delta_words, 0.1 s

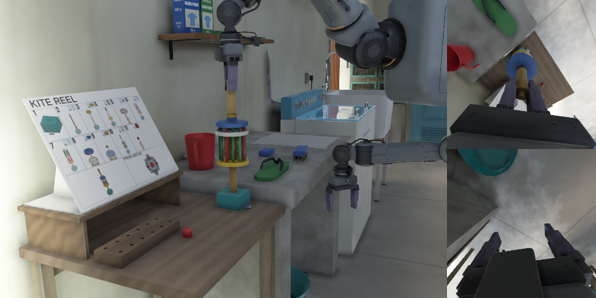R 432 549 1494, 0 100 0, 95 0 31, 94. L 20 74 1255, 0 100 0, 23 0 -97, 25. Base. Camera 1147, -1 21 98, 100 3 0

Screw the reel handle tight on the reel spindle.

R right 0 L cw 6 close 25 B500500500
